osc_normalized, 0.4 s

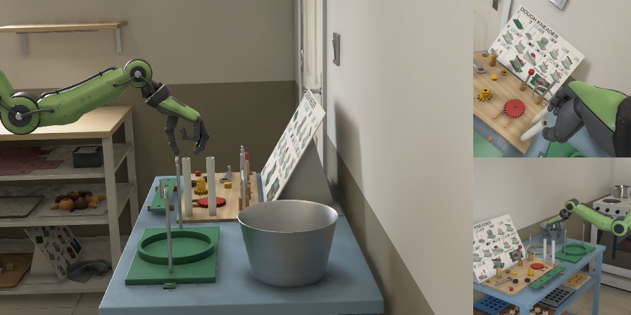R 679 -180 185, 0 0 -100, 100 -6 0, 34, tips 15 22 124, 23 71 126, 6 71 125, -10 40 66. Base. Camera 544 -1850 571, 15 96 -24, 99 -16 -3

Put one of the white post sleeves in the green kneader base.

[-0.002, 0.005, -0.038, 0.000, 0.000, 0.000, 0.31, 0.000, 0.000, 0.000, 0.000, 0.000, 0.000, 0.000, 0.000, 0.000, 0.000, 0.000, 0.000, 0.000, 0.000, 0.000]
